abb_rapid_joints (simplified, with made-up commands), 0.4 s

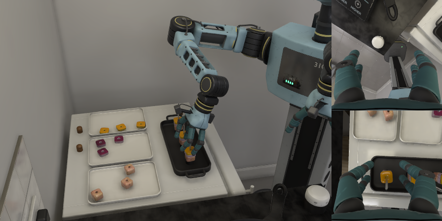R joints 107 50 -111 120 -109 82 13, 480 -210 102, 34 -21 -91, -52 -86 0, 53, tips 19 -35 131, 19 34 131, -19 37 131, -19 -47 131. L joints 118 47 -89 109 -64 104 -25, 400 164 283, 0 0 -100, 0 -100 0, 112, tips 19 66 131, 19 -66 131, -19 -66 131, -19 66 131. Torso joints 683. Base. Camera 1164 384 837, -59 -59 -56, -70 71 -1
T_ROB_R: MoveAbsJ [106.6,49.8,-111.0,120.2,-108.7,82.3,13.3], v10, fine, tool0;
T_ROB_R: g_MoveTo 52.6;
T_ROB_R: Set_thumb [18.6,-34.6,131.1];
T_ROB_R: Set_index [18.6,34.3,130.9];
T_ROB_R: Set_middle [-18.6,37.0,131.1];
T_ROB_R: Set_ring [-18.6,-46.5,130.7];
T_ROB_L: MoveAbsJ [118.4,47.4,-88.8,109.4,-64.0,104.1,-24.6], v10, fine, tool0;
T_ROB_L: g_MoveTo 111.7;
T_ROB_L: Set_thumb [18.6,66.1,131.0];
T_ROB_L: Set_index [18.6,-66.1,131.1];
T_ROB_L: Set_middle [-18.6,-66.1,131.1];
T_ROB_L: Set_ring [-18.6,66.1,131.0];
Set_torso [682.6];
Set_base [0.0,0.0,0.0];

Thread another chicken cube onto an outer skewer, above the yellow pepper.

T_ROB_R: MoveAbsJ [106.9,48.6,-107.2,102.9,-103.4,76.4,-14.9], v200, fine, tool0;
T_ROB_R: g_MoveTo 54.2;
T_ROB_R: Set_thumb [18.6,-35.1,131.1];
T_ROB_R: Set_index [18.6,35.4,130.9];
T_ROB_R: Set_middle [-18.6,35.8,131.3];
T_ROB_R: Set_ring [-18.6,-35.5,131.5];
T_ROB_L: MoveAbsJ [118.3,47.4,-88.8,109.2,-64.1,104.0,-24.7], v10, fine, tool0;
Set_base [0.1,-0.1,0.0];
